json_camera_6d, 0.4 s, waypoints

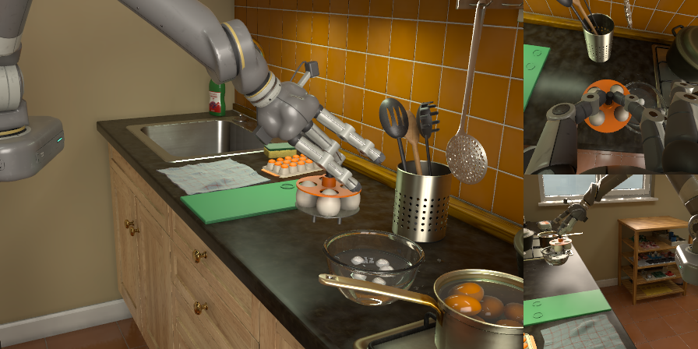R 121 -30 1055, 63 58 51, 49 21 -85, 8, tips 0 -19 175, 30 107 171, 0 12 178, -30 94 176. Base. Camera 514, 1 -95 -30
{"arm": {"position": [0.121, -0.030, 1.055], "rotation": [0.603, -0.784, 0.149, 0.489, 0.215, -0.846], "gripper": 0.008, "thumb": [0.000, -0.019, 0.175], "index": [0.030, 0.107, 0.171], "middle": [0.000, 0.012, 0.178], "ring": [-0.030, 0.094, 0.176]}, "base": [0.000, 0.000, 0.000]}

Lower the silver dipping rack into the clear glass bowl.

{"arm": {"position": [0.132, -0.029, 1.040], "rotation": [0.632, -0.768, 0.106, 0.408, 0.213, -0.888], "gripper": 0.000, "thumb": [0.000, -0.007, 0.170], "index": [0.030, 0.107, 0.171], "middle": [0.000, -0.007, 0.169], "ring": [-0.030, 0.094, 0.176]}, "base": [0.000, 0.000, 0.000]}
